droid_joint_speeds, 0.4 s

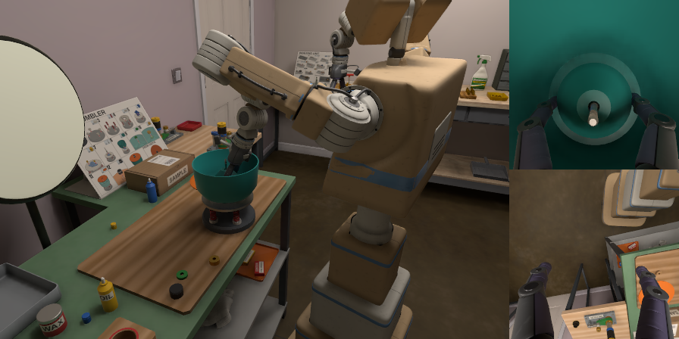R joints -23 137 37 121 -68 38 63, 317 -351 1156, 0 0 -100, 0 100 0, 126, tips 0 -74 146, 0 74 147. L joints 116 15 -125 119 -65 -9 -59, 405 211 1002, 34 14 -93, 37 -93 0, 105, tips 0 61 147, 0 -60 147. Torso joints 577. Base. Camera -223 863 1495, 56 -70 -45, -79 -62 -1

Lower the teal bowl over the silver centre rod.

[0.00, 0.00, 0.00, 0.00, 0.00, 0.00, 0.00, 0.00, 0.000, 0.000, 0.000, 0.000, 0.000, 0.000, -0.14, -0.03, -0.06, -0.06, 0.04, -0.13, -0.01, 0.29, 0.000, 0.000, 0.000, 0.000, 0.000, 0.000, 0.000, 0.000, 0.000, 0.000]
